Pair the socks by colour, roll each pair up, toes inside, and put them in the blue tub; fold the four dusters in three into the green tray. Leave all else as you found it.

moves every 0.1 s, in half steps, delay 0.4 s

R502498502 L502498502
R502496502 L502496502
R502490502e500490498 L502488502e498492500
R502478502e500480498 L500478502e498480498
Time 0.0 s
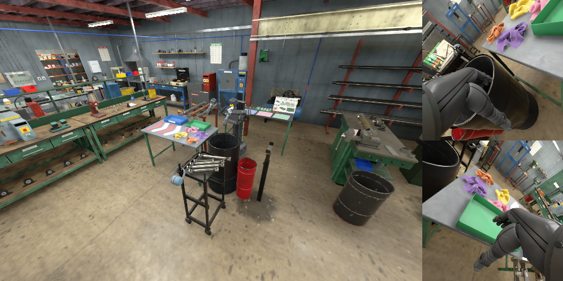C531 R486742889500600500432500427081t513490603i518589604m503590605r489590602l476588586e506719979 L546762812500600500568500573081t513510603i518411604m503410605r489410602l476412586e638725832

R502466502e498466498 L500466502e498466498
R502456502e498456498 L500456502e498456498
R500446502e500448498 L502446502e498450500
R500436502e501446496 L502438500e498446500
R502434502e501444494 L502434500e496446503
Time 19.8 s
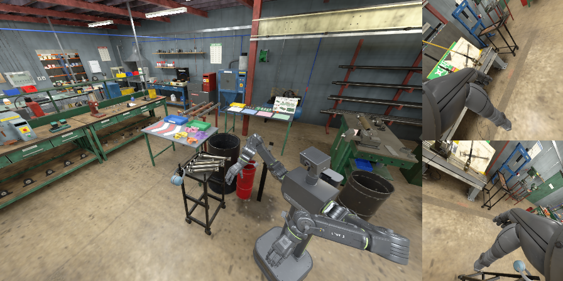C531 R524680424500600500412500452081t513490603i518589604m503590605r489590602l476588586e574656505 L557700333500600500588500548081t513510603i518411604m503410605r489410602l476412586e654662324

B550505481
B547505482
B545505483
B542505484
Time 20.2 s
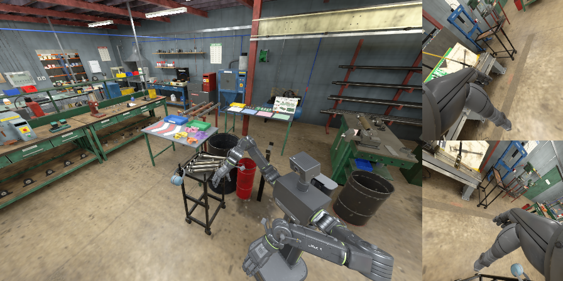C531 R504680420500600500409500458081t513490603i518589604m503590605r489590602l476588586e559656497 L531700326500600500591500542081t513510603i518411604m503410605r489410602l476412586e627662311

B539504486
B536503487
B532503488
B529503489
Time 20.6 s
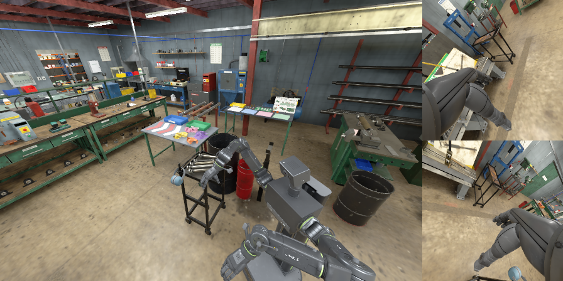C531 R487680416500600500407500463081t513490603i518589604m503590605r489590602l476588586e545656490 L509700322500600500593500537081t513510603i518411604m503410605r489410602l476412586e603662301

B525503490
B522503492
B518502493
B515501495
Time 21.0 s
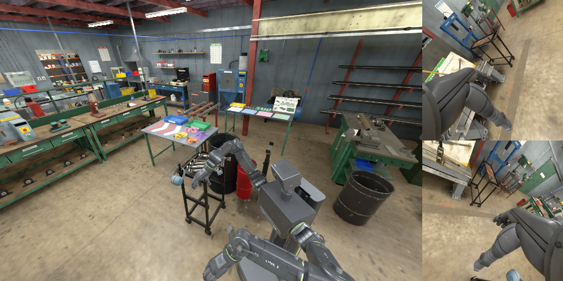C531 R474680415500600500406500466081t513490603i518589604m503590605r489590602l476588586e535656486 L492700319500600500594500534081t513510603i518411604m503410605r489410602l476412586e585662295

B511501496
B507501497
hold
hold
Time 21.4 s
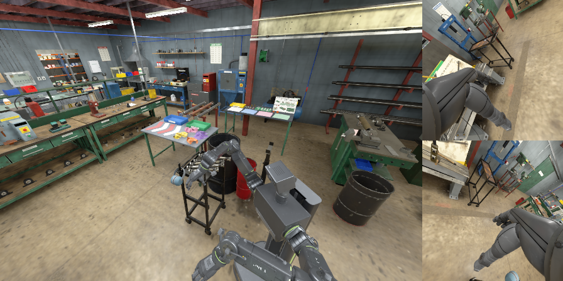C531 R467680414500600500405500468081t513490603i518589604m503590605r489590602l476588586e528656484 L482700318500600500595500532081t513510603i518411604m503410605r489410602l476412586e574662292

hold
hold
hold
hold
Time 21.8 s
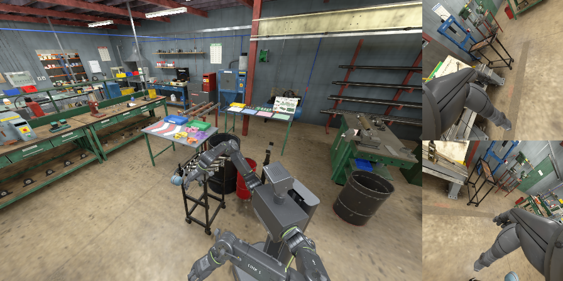C531 R464680414500600500405500469081t513490603i518589604m503590605r489590602l476588586e526656483 L480700318500600500595500531081t513510603i518411604m503410605r489410602l476412586e570662290

B502500499
B505501498
B508502496
B511502493
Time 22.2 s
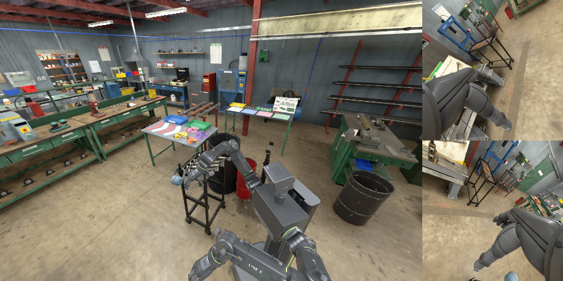C531 R464680414500600500405500469081t513490603i518589604m503590605r489590602l476588586e526656483 L480700318500600500595500531081t513510603i518411604m503410605r489410602l476412586e570662291

B515503491
B520504490
B523504488
B526504486
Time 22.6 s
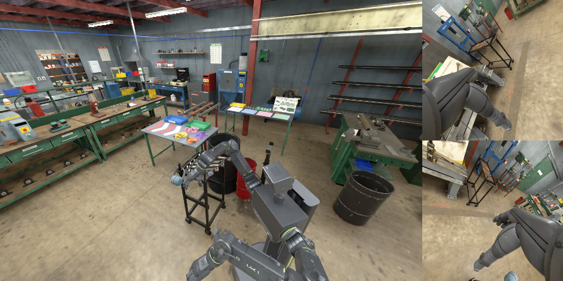C531 R463680414500600500405500470081t513490603i518589604m503590605r489590602l476588586e525656483 L477700318500600500595500530081t513510603i518411604m503410605r489410602l476412586e567662290

B529505484
B533506482
B536507481
B539507479
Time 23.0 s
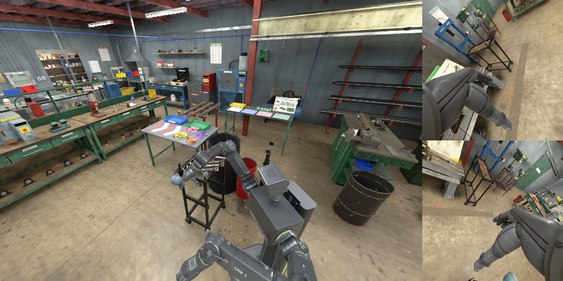C531 R455680414500600500404500473081t513490603i518589604m503590605r489590602l476588586e520656481 L467700318500600500596500527081t513510603i518411604m503410605r489410602l476412586e557662287

B541508478
B544508476
B547508475
B550508473
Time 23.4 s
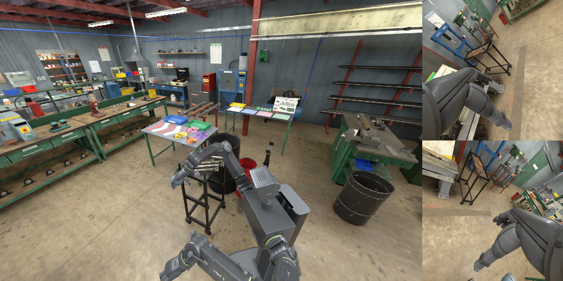C531 R442680415500600500402500479081t513490603i518589604m503590605r489590602l476588586e510656478 L447700318500600500598500521081t513510603i518411604m503410605r489410602l476412586e534662282

B552509472
B554509471
B556510470
B557510469
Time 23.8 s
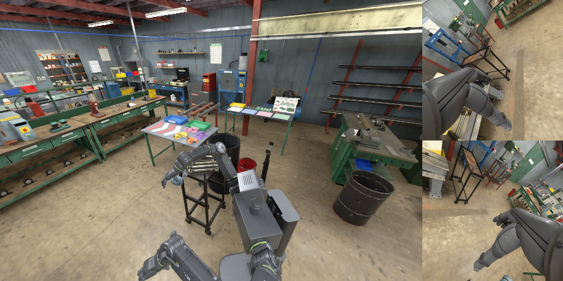C531 R428679417500600500401500485081t513490603i518589604m503590605r489590602l476588586e501656476 L427700320500600500599500515081t513510603i518411604m503410605r489410602l476412586e515662279

B559510468
B561510467
B562510466
B563510466
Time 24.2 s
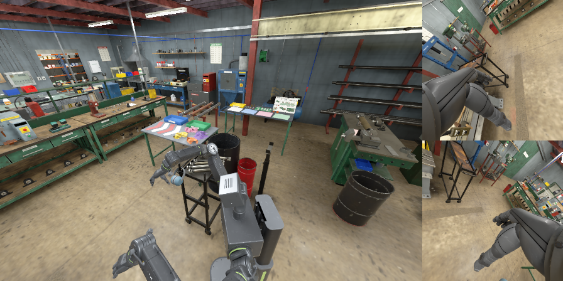C531 R407680422500600500400500495081t513490603i518589604m503590605r489590602l476588586e484656473 L396700325500600500600500505081t513510603i518411604m503410605r489410602l476412586e476662275

B564511466
B564511465
B565511465
B565511465
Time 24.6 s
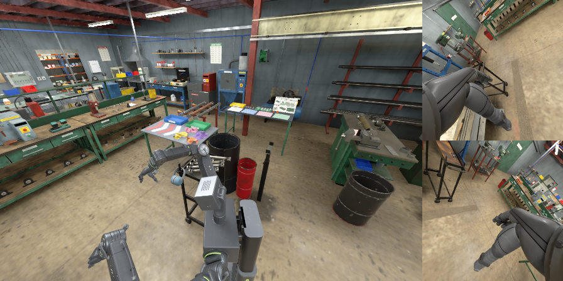C531 R389680428500600500400500504081t513490603i518589604m503590605r489590602l476588586e472656472 L370700332500600500600500496081t513510603i518411604m503410605r489410602l476412586e450662276

B565511465
B565510465
B565510465
B564511465
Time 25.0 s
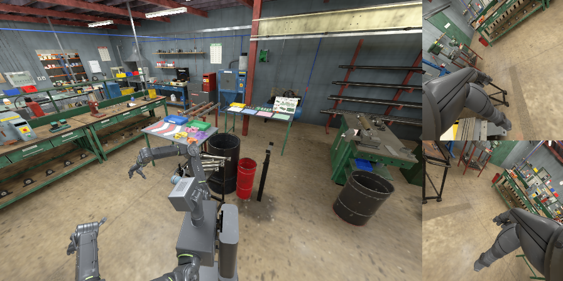C531 R368679437500600500401500514081t513490603i518589604m503590605r489590602l476588586e456656472 L340700344500600500599500486081t513510603i518411604m503410605r489410602l476412586e413662279

B562511466
B561510467
B561510468
B560510468
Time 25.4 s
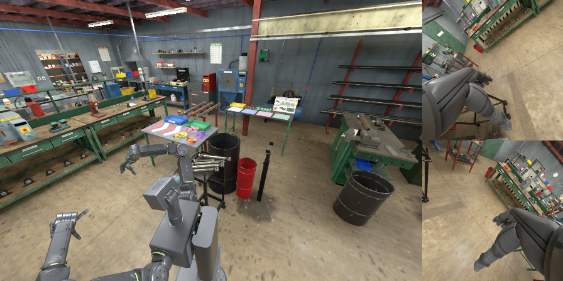C531 R348680448500600500403500524081t513490603i518589604m503590605r489590602l476588586e439656474 L310700359500600500597500476081t513510603i518411604m503410605r489410602l476412586e377662287

B558510469
B555509470
B553509471
B551509472
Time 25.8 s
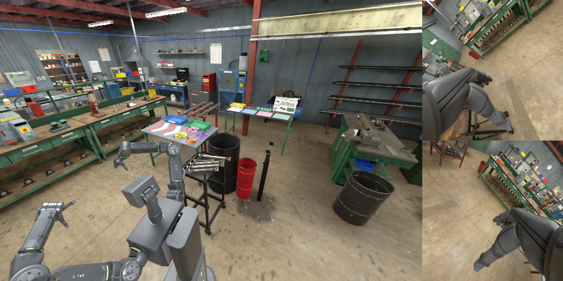C531 R331679460500600500406500533081t513490603i518589604m503590605r489590602l476588586e423656477 L284700375500600500594500467081t513510603i518411604m503410605r489410602l476412586e343662297

B549509473
B547508475
B545508476
B542507478
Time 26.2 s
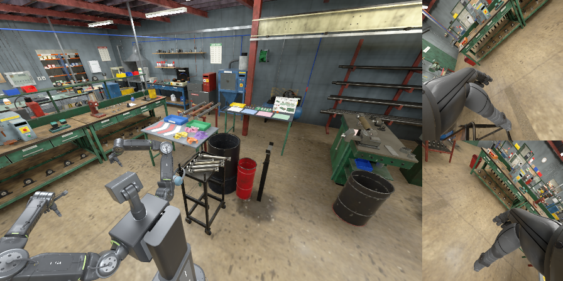C531 R314680474500600500409500542081t513490603i518589604m503590605r489590602l476588586e407656483 L260700394500600500591500458081t513510603i518411604m503410605r489410602l476412586e307662312

B538507479
B535506481
B532506482
B529505484
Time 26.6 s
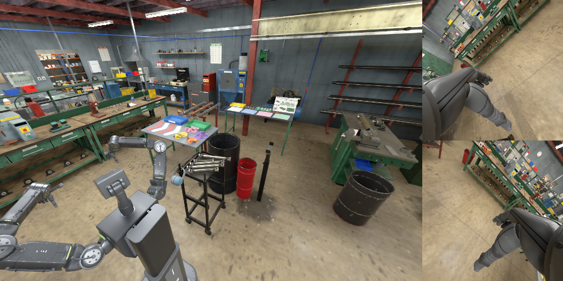C531 R304680484500600500412500548081t513490603i518589604m503590605r489590602l476588586e398656487 L245700408500600500588500452081t513510603i518411604m503410605r489410602l476412586e289662322

B525505486
B522504488
B519504490
B515503492
